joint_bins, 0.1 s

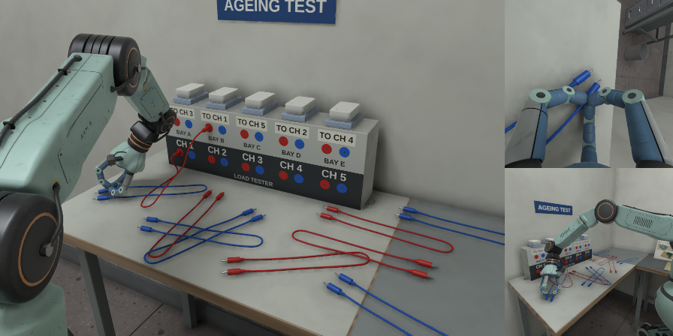R joints -34 57 64 35 66 -63, 387 463 15, -46 41 -78, 29 91 30, 2, tips 0 -11 131, 6 2 130, -8 5 132. Torso joints 218. Base. Camera -153 -468 546, 71 56 -43, 61 -79 -3

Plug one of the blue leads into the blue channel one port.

129 119 140 134 120 134 0 128 129 128 127 127 128 128 128 128 128 128 128 128
